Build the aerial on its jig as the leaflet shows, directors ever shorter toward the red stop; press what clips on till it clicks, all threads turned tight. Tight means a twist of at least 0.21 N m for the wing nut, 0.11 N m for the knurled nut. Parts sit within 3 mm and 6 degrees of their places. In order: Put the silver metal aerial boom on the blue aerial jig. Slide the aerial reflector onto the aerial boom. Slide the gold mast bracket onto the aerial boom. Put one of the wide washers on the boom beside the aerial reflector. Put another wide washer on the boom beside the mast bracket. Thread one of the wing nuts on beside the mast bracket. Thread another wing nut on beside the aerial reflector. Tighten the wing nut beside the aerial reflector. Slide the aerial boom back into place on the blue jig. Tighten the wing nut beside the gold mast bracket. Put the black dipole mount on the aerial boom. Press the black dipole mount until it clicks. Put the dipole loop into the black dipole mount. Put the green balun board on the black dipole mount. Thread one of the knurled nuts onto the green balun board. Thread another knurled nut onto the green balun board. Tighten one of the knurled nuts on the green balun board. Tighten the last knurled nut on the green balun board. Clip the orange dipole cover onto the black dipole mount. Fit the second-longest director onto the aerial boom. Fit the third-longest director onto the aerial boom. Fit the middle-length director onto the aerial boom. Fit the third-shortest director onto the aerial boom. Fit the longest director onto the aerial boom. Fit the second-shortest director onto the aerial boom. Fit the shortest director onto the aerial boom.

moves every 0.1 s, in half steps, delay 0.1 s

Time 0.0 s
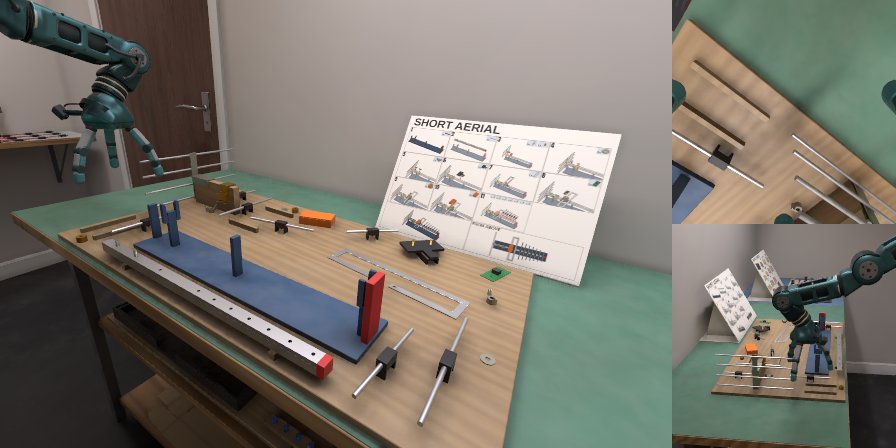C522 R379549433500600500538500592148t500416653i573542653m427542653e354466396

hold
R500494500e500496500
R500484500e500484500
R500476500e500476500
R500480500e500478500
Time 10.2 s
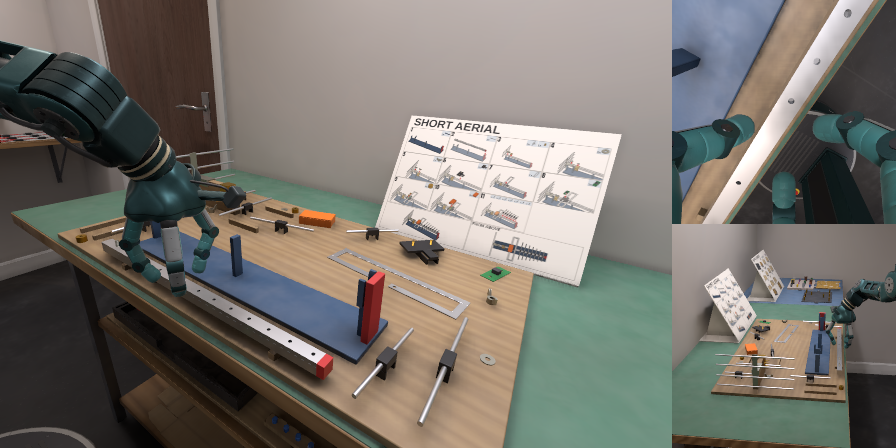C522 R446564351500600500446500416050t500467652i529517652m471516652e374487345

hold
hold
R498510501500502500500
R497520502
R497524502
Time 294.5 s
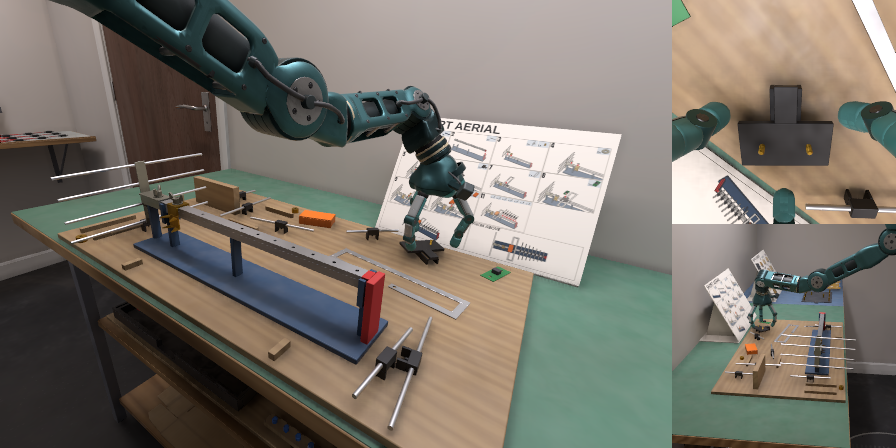C522 R548567398500600500404500529088t500448653i545526653m455526653e483505358

R501520497
R500518500
R501512502
hold
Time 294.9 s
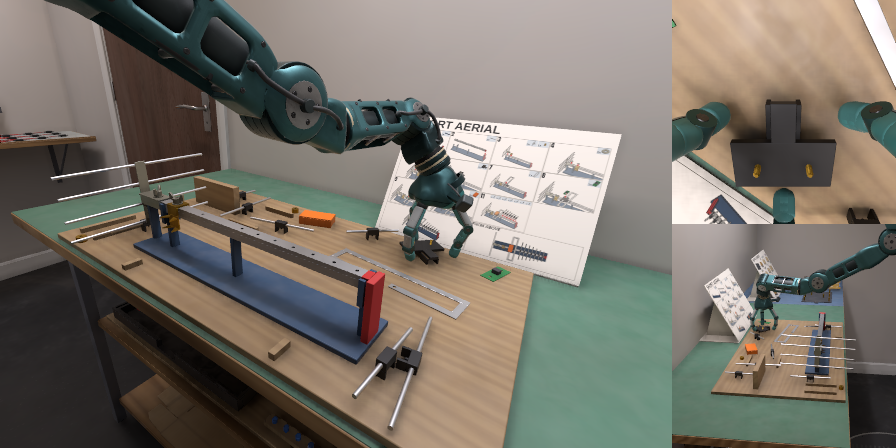C522 R548570397500600500404500529088t500448653i545526653m455526653e483505358

hold
hold
Rt500505500i496498500m504498500
hold
Rt500505500i496498500m504498500
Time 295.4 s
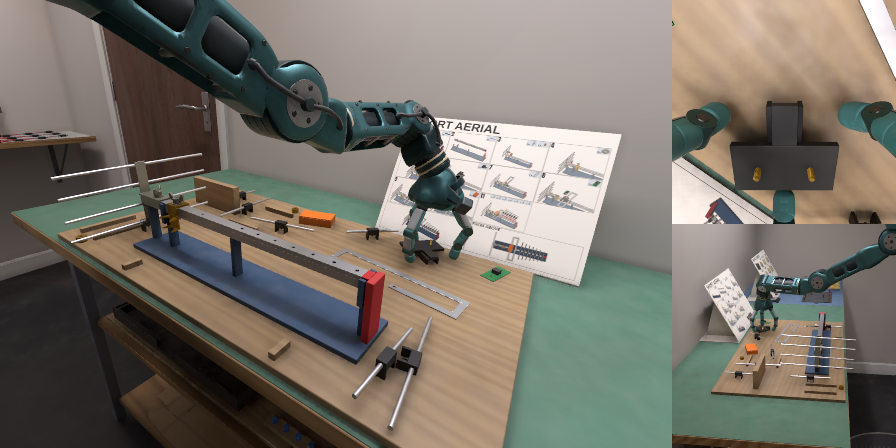C522 R548571397500600500404500529087t500449653i545526653m456526653e483505358

Rt500505500i496497500m504497500
Rt500505500i496497500m504497500
Rt500505500i495497500m505497500
Rt500506500i495497500m505497500
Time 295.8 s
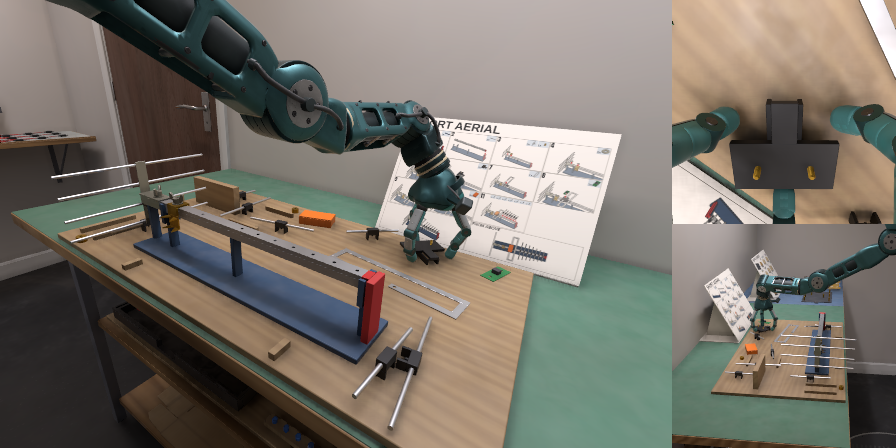C522 R548571397500600500404500529074t500456653i540523653m461523653e483505358

Rt500506500i495497500m505497500
Rt500506500i495497500m505497500
Rt500506500i495497500m505497500
Rt500501499i495497499m501500499
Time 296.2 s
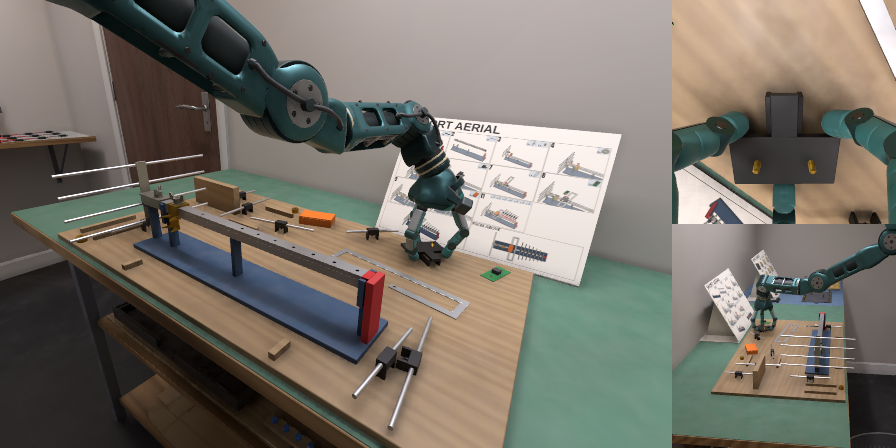C522 R548571397500600500404500529061t500463653i534520653m465520653e483505358

Ri494497499
hold
Ri495497500m501500500
Rt500509498i488493496m513492497
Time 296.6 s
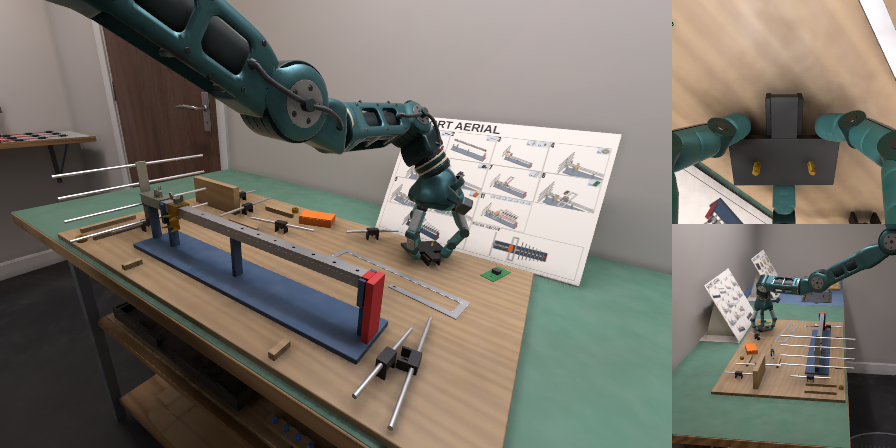C522 R548571397500600500404500529058t500464652i529517653m464521653e483505358

Rt500520494i476486489m526485490
Rt500526489i468482481m536479482
Rt500521491i471483483
Ri477487486
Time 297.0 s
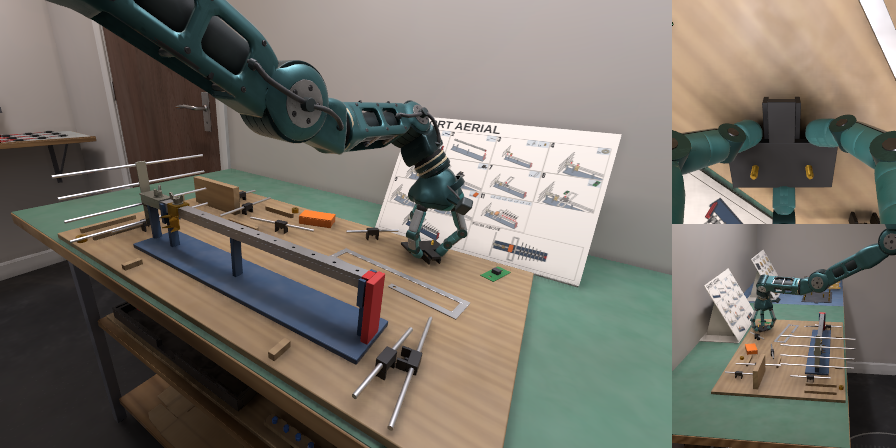C522 R548571397500600500404500529042t500477648i519511648m463521653e483505358

Rt500512495i479488488
hold
hold
R500498500
R500488500e500488500
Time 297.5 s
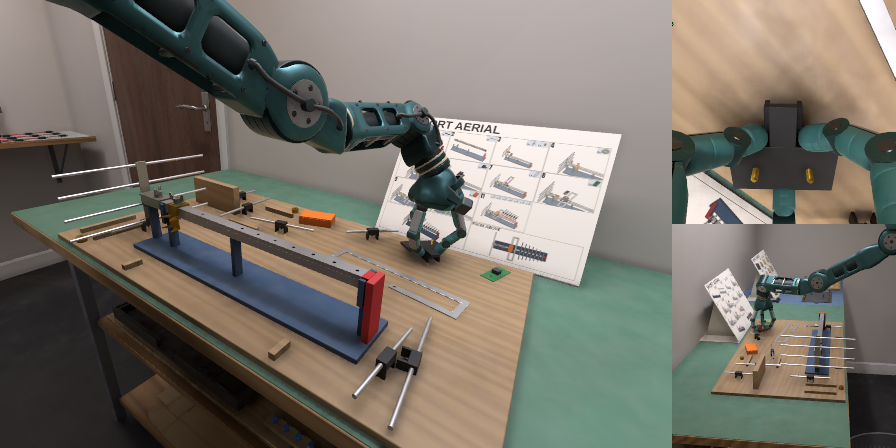C522 R548571397500600500404500529041t500478648i518511648m463522653e483505358

R500474500e500474500
R500460500e500462500
R499450498e497460499
R497444499e497458499
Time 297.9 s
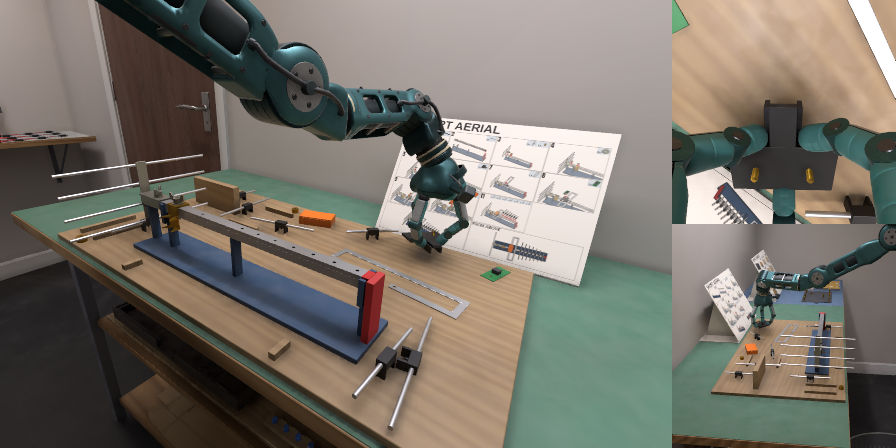C522 R548563397500600500404500529041t500478648i518511648m463522653e483498358

R500450500e500456500
R500456500e500456500
R500458500e500456500
R500456500e500456500
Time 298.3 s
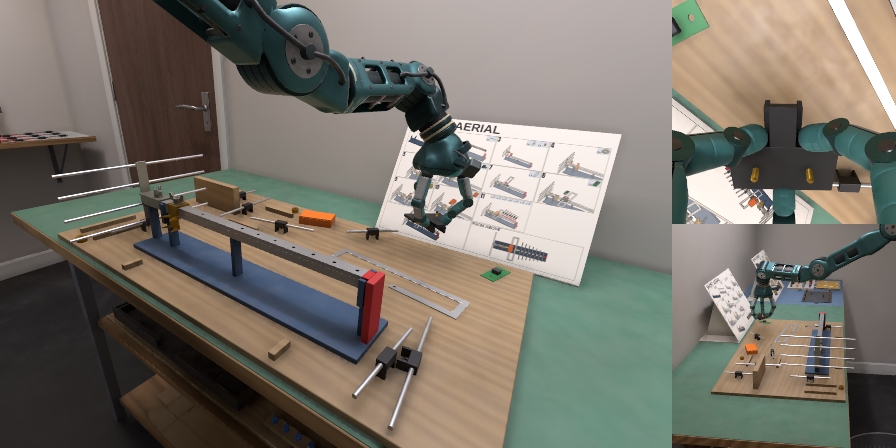C522 R548554397500600500404500529041t500478648i518511648m463522653e483491358

R500458500e500456500
R500458500e500456500
R500456500e500456500
R500456500e500456500
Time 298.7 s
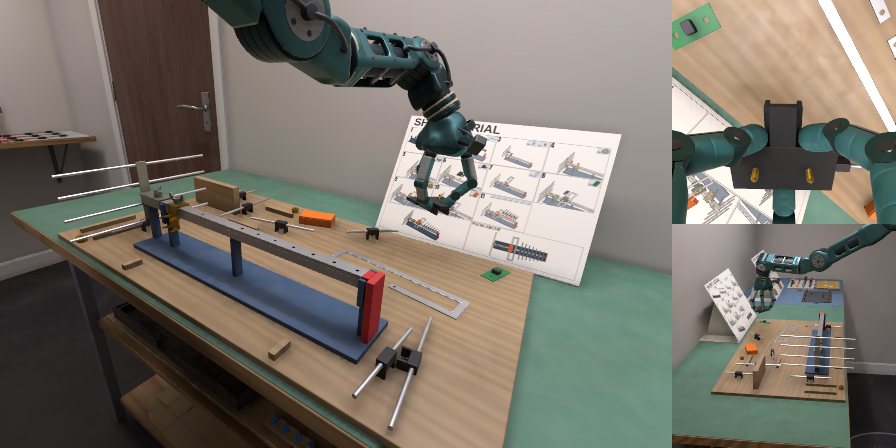C522 R548546397500600500404500529041t500478648i518511648m463522653e483482358

R500456500i479489487m538479482e500456500
R500458500i479489487e500456500
R500460500i479489487e500456500
R500470500i479489487e501456502
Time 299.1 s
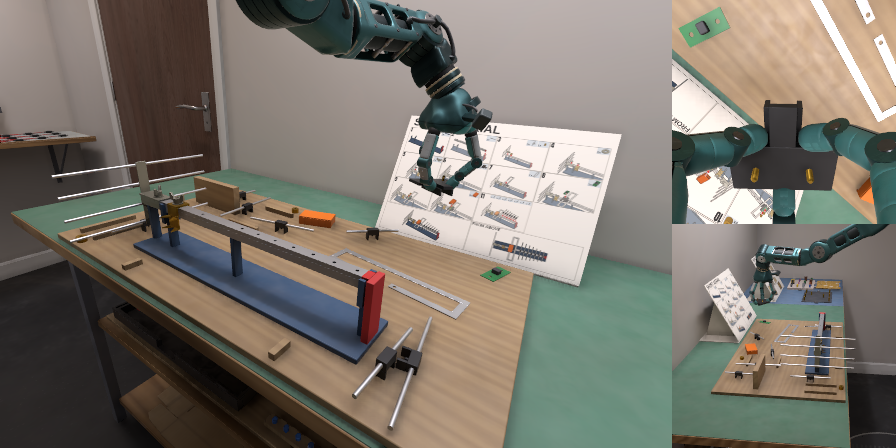C522 R548536397500600500404500529041t500478648i518511648m463522653e483471358

R500484500i479489487e501472502
Ri479490487
R500500500500502500500i479490487m538479482
Ri479490488
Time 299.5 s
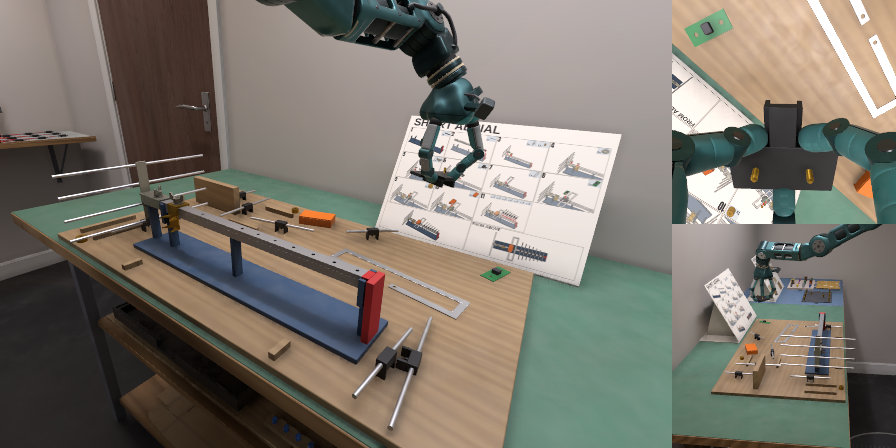C522 R548534397500600500404500529041t500478648i518511648m463522653e483467358

Ri479490488m538479482
Ri479490488m538479482
R479500504500496500500i479490488m538479482
R448502511499490503500i479490488m538479482
R415506518500484504500i479490488m538479482
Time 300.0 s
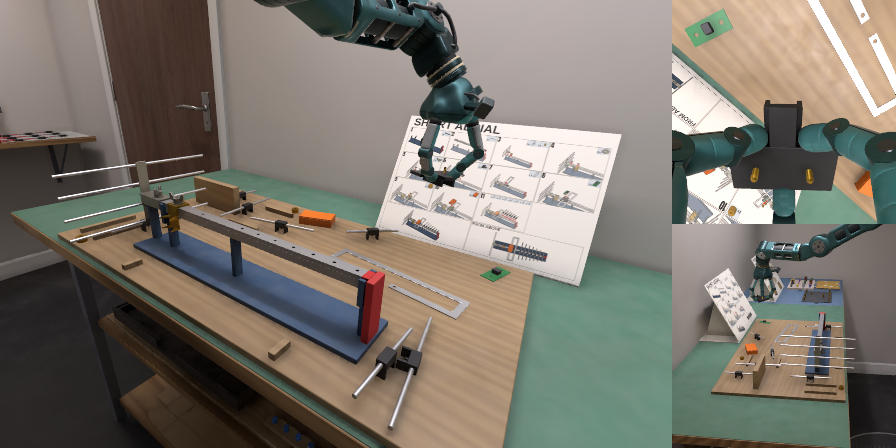C522 R545534398500600500404500528041t500478648i518511648m463522653e480472357

R390506519501478506500i479490488m538479482
R373508516500476507500i479490488m538479482
R372506509500474507500i479490488m538479482
R373508504500474507500i479490488m538479482
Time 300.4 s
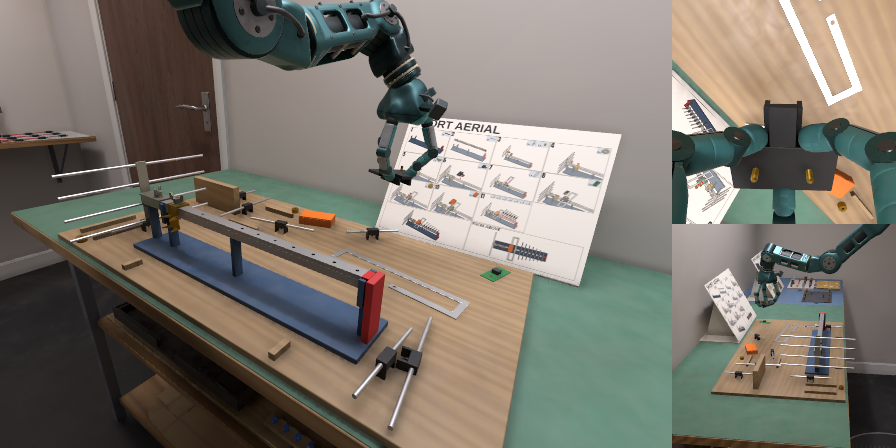C522 R522535401496600500401496513041t500478648i518511648m463522653e464487352

R373510497499474510500i478490488m538479482
R372510488499474510500i478491488m538479482
R374508480499472510500i478491488m538479482
R374510472498472508500i478491488m538479482
